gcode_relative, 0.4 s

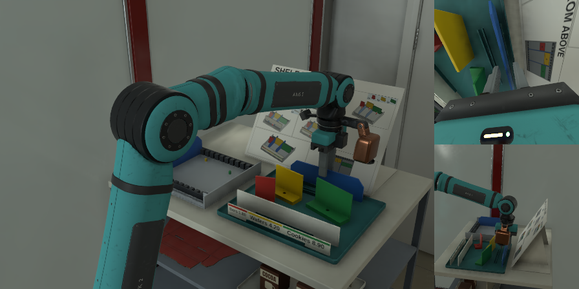R 779 2 69, 0 0 -100, 99 13 0, 28. Camera -188 -601 658, 62 66 -42, 72 -69 -2

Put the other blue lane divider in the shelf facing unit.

G91 G1 X-0.4 Y-0.3 Z-16.6
